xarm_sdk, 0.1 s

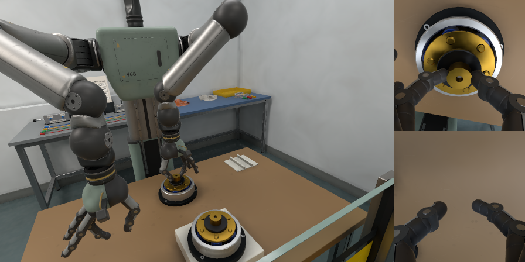R 562 -186 116, 0 0 -100, 4 -100 0, 29, tips 0 -24 145, 23 100 131, 0 23 146, -23 102 129. L 351 24 80, 1 0 -100, 25 -97 0, 23, tips 0 21 145, 23 -78 145, 0 -20 146, -23 -77 145. Base. Camera 981 -124 494, -87 33 -36, 38 92 -6
right.set_servo_cartesian([562.2, -185.5, 115.8, -179.8, -0.2, 2.1])
right.set_gripper_position(196)
right.move_thumb(0.0, -24.1, 144.8)
right.move_index(23.0, 100.2, 131.4)
right.move_middle(0.0, 22.7, 146.3)
right.move_ring(-23.0, 102.2, 129.2)
left.set_servo_cartesian([350.6, 23.5, 79.7, -179.9, -0.4, 14.7])
left.set_gripper_position(156)
left.move_thumb(0.0, 21.3, 144.6)
left.move_index(23.0, -77.6, 145.0)
left.move_middle(0.0, -19.5, 146.2)
left.move_ring(-23.0, -77.3, 145.2)
base.move(0.0, 0.0, 0.0)

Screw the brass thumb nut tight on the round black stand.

right.set_servo_cartesian([562.3, -185.7, 115.7, -179.9, -0.3, 2.1])
right.set_gripper_position(197)
right.move_thumb(0.0, -23.6, 144.8)
right.move_index(23.0, 102.5, 129.2)
right.move_middle(0.0, 22.5, 146.3)
right.move_ring(-23.0, 101.7, 129.6)
left.set_servo_cartesian([351.1, 23.7, 80.4, -180.0, -0.4, -14.6])
left.set_gripper_position(57)
left.move_thumb(0.0, 3.8, 137.5)
left.move_index(23.0, -78.0, 145.0)
left.move_middle(0.0, 6.4, 135.3)
base.move(-0.1, 0.1, 0.0)
